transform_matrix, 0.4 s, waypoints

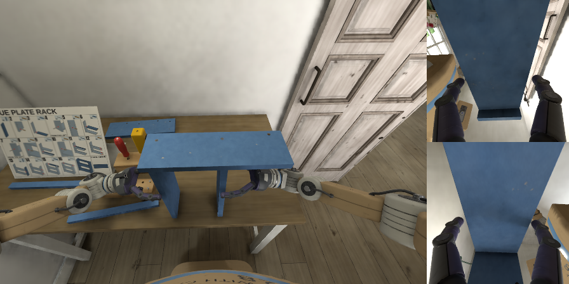R 371 -43 222, 0 97 26, -100 0 0, 126, tips 0 -72 146, 0 71 147. L 372 145 220, 0 -96 26, 100 0 0, 126, tips 0 72 146, 0 -71 147. Base. Camera 95 -2 674, 66 -2 -75, -4 -100 0
right matrix: 0.003 -1.000 0.003 0.371 0.259 0.003 0.966 -0.043 -0.966 -0.002 0.259 0.222; gripper: 0.126; thumb: 0.000 -0.072 0.146; index: 0.000 0.071 0.147
left matrix: 0.002 1.000 -0.001 0.372 -0.263 0.000 -0.965 0.145 -0.965 0.002 0.263 0.220; gripper: 0.126; thumb: 0.000 0.072 0.146; index: 0.000 -0.071 0.147
base: 0.000 0.000 0.000

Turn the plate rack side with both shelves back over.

right matrix: 0.003 -1.000 0.004 0.370 0.259 0.004 0.966 -0.041 -0.966 -0.001 0.259 0.222; gripper: 0.116; thumb: 0.000 -0.066 0.146; index: 0.000 0.066 0.147
left matrix: 0.006 1.000 0.002 0.371 -0.262 0.004 -0.965 0.143 -0.965 0.005 0.262 0.221; gripper: 0.117; thumb: 0.000 0.067 0.146; index: 0.000 -0.066 0.147
